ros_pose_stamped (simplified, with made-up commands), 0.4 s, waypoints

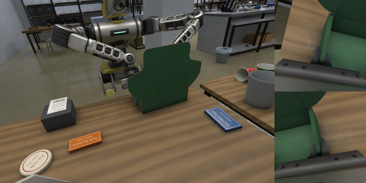R 462 -38 30, 45 1 -89, 2 -100 0, 9. L 456 200 22, 42 2 -91, 2 -100 -1, 9. Base. Camera 1047 -220 448, -82 26 -51, 35 94 -8
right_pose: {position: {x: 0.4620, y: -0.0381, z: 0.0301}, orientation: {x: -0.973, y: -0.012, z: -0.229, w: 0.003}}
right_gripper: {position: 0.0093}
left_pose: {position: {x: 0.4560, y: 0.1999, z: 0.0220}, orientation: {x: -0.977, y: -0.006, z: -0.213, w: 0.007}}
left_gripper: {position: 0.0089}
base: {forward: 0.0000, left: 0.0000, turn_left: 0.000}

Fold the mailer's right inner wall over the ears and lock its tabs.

right_pose: {position: {x: 0.4625, y: -0.0396, z: 0.0087}, orientation: {x: -0.974, y: -0.013, z: -0.225, w: 0.003}}
right_gripper: {position: 0.0079}
left_pose: {position: {x: 0.4559, y: 0.2009, z: 0.0192}, orientation: {x: -0.976, y: -0.004, z: -0.216, w: 0.012}}
left_gripper: {position: 0.0000}
base: {forward: 0.0001, left: 0.0001, turn_left: 0.000}
